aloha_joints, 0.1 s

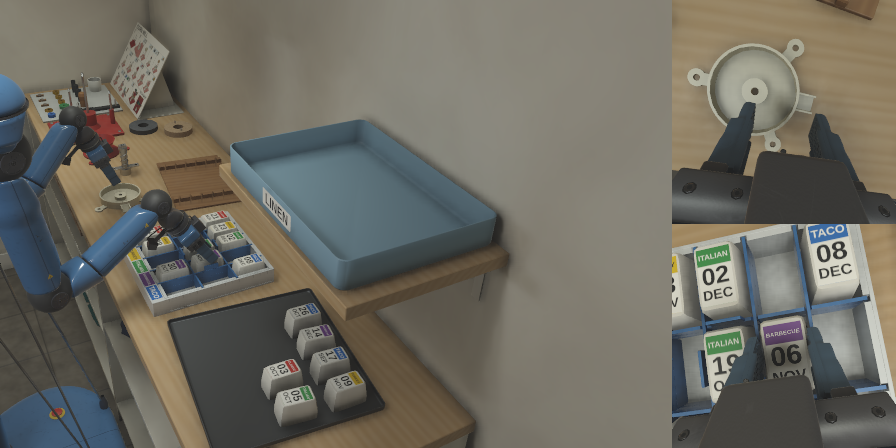R joints -17 0 117 -10 -84 15, 528 -118 79, 57 -1 -82, 0 -100 0, 45. L joints 30 -7 135 12 -108 -25, 398 350 111, 39 0 -92, 0 -100 0, 55. Torso joints 712. Base. Camera 21 -1544 1141, 45 71 -54, 86 -51 6
[0.527, -0.119, 2.353, 0.208, -1.877, -0.428, 0.58, -0.300, -0.001, 2.041, -0.175, -1.463, 0.270, 0.48, 0.712, 0.000, 0.000, 0.000]

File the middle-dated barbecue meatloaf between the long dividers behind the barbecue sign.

[0.528, -0.120, 2.353, 0.208, -1.877, -0.428, 0.58, -0.300, -0.002, 2.044, -0.175, -1.464, 0.270, 0.64, 0.712, 0.000, 0.000, 0.000]
